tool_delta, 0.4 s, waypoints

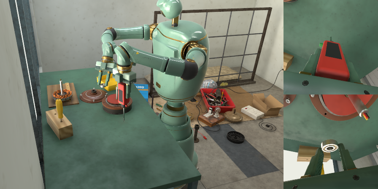R -200 672 1376, -14 83 -54, 96 -1 -28, 34. L -63 598 1119, -1 100 0, 75 0 -66, 42. Base. Camera 842, 2 47 88, 100 -4 0

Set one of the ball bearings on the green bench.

R501404607506499508493 L500500499500500500490 B500500500
